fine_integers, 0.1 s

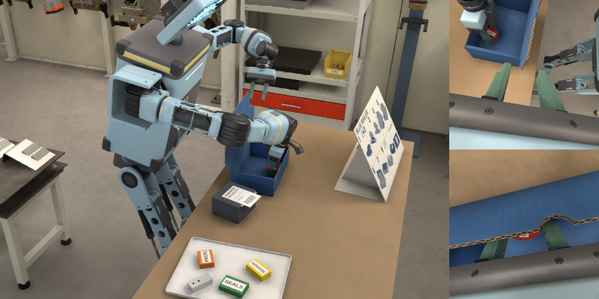R 436 23 20, -18 0 -98, -2 -100 0, 48. L 315 210 226, 1 -71 -71, -100 1 -1, 40. Base. Camera 796 -1691 1148, -27 82 -51, 95 31 0
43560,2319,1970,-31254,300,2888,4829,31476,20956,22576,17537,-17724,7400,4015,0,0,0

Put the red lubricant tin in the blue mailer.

43549,2307,1898,-31255,291,2908,6230,31483,20968,22539,17534,-17716,7400,4015,4,3,0
